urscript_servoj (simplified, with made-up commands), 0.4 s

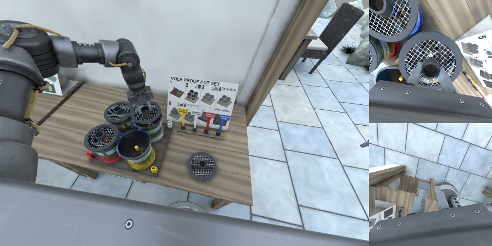R joints 114 9 103 101 69 20 44, 411 -578 341, 0 0 -100, -91 -42 0, 26. L joints 100 32 -115 90 -70 9 1, 565 282 235, 0 -1 -100, 55 -83 0, 40. Torso joints 823. Base. Camera 124 11 751, 60 9 -80, 14 -99 0
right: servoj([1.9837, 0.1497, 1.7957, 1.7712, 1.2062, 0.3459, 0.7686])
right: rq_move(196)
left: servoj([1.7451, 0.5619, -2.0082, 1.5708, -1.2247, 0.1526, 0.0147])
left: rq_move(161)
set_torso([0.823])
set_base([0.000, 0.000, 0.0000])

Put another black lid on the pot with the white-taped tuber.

right: servoj([1.9837, 0.1486, 1.7955, 1.7721, 1.2060, 0.3459, 0.7687])
left: servoj([1.7201, 0.5628, -2.0150, 1.5590, -1.2057, 0.1301, 0.0047])
left: rq_move(190)
set_base([0.000, 0.000, -0.0001])
